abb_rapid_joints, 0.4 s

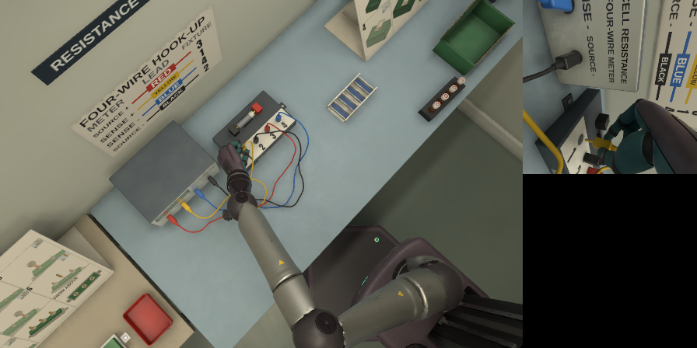R joints -59 64 -59 89 -15 18 23, 664 56 84, 13 -75 -64, 99 15 2, 3, tips 17 34 124, 16 58 126, 7 45 63, -10 43 57, -22 42 51. Torso joints 677. Base. Camera 406 242 1160, 15 -16 -98, -72 -69 0
MoveAbsJ [-58.6,64.2,-59.4,88.9,-14.8,18.3,23.0], vmax, fine, tool0;
g_MoveTo 2.9;
Set_thumb [16.6,33.9,124.4];
Set_index [15.7,58.5,125.6];
Set_middle [6.8,45.1,63.4];
Set_ring [-9.9,42.6,56.8];
Set_little [-22.3,41.6,51.5];
Set_torso [676.6];
Set_base [0.0,0.0,0.0];

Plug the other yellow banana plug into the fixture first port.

MoveAbsJ [-57.0,63.8,-57.4,87.4,-15.1,20.1,21.2], vmax, fine, tool0;
g_MoveTo 0.4;
Set_thumb [17.0,41.7,122.3];
Set_index [16.8,51.0,123.3];
Set_middle [6.7,45.0,63.1];
Set_ring [-10.2,43.3,56.0];
Set_little [-21.5,41.6,50.9];
Set_base [0.1,0.0,0.0];
